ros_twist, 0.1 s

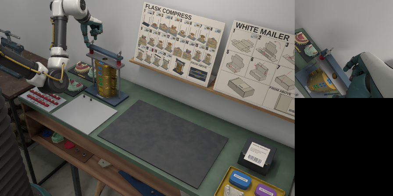R 489 -355 341, 0 -11 -99, 100 1 0, 39, tips 15 10 124, 15 84 125, 7 44 74, -10 41 66, -21 39 60. Base. Camera -613 -956 934, 77 22 -59, 31 -95 5

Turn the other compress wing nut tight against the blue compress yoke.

twist: {linear: {x: -0.145, y: -0.082, z: 0.031}, angular: {x: 0.18, y: -0.01, z: -0.98}}
gripper: {position: 0.039}
thumb: {thumb_x: 0.000, thumb_y: 0.000, thumb_z: 0.000}
index: {index_x: 0.000, index_y: 0.000, index_z: 0.000}
middle: {middle_x: 0.000, middle_y: 0.000, middle_z: 0.000}
ring: {ring_x: 0.000, ring_y: 0.000, ring_z: 0.000}
little: {little_x: 0.000, little_y: 0.000, little_z: 0.000}
cmd_vel: {linear: {x: 0.000, y: 0.000}, angular: {z: 0.00}}
